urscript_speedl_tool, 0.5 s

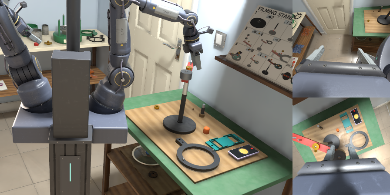R 288 532 1475, 33 94 6, 21 -1 -98, 42. L -503 523 1652, 54 64 55, 57 20 -80, 110. Base. Camera 1717, 4 44 90, 99 -10 0

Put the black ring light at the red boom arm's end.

speedl(in_tool([0.033, 0.019, 0.030, -0.02, -0.02, 0.00]), a=5) # right
rq_move(157) # right
speedl(in_tool([-0.001, -0.001, 0.000, 0.00, 0.00, 0.00]), a=5) # left
rq_move(0) # left
set_base([0.000, 0.000, 0.000])
